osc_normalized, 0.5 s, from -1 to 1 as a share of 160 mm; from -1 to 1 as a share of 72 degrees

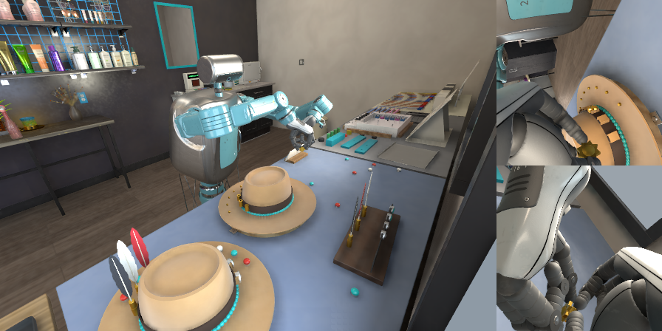R 558 -101 965, -2 7 -100, 98 18 0, 0, tips 18 35 107, 19 56 108, 6 45 63. L 554 -85 964, 26 -74 -62, 96 25 11, 9, tips 16 -30 124, 15 -64 125, 7 -44 68. Base. Camera 716 -978 1320, -38 81 -44, 92 40 -6

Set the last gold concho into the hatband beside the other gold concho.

[0.000, 0.000, 0.000, 0.000, 0.000, 0.000, 0.91, -0.004, -0.064, 0.018, -0.005, 0.050, 0.020, 0.000, 0.000, 0.000, 0.000, 0.000, 0.000, 0.000, 0.000, 0.000, 1.00, 0.000, 0.000, 0.000, 0.000, 0.000, 0.000, 0.001, -0.007, -0.033, 0.000, 0.000, 0.000]
